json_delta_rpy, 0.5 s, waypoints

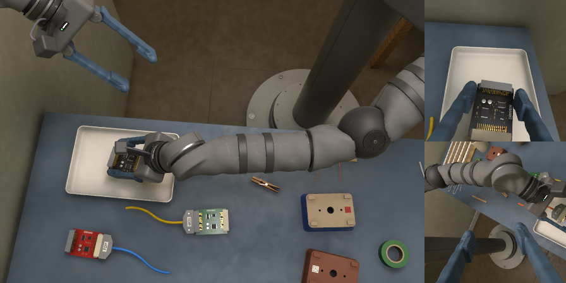R 621 -141 335, -33 63 -71, 85 -12 -50, 60. L 740 -127 69, 38 -60 -70, -84 -54 1, 58. Camera 746 211 975, -20 -23 -95, -74 67 -1

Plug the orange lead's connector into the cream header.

{"right": {"position": {"x": 0.2, "y": 0.1, "z": 0.0}}, "left": {"position": {"x": 0.0, "y": -0.2, "z": -11.6}, "rotation": {"roll": 0.6, "pitch": -0.3, "yaw": 0.7}, "grip": 0.39}}
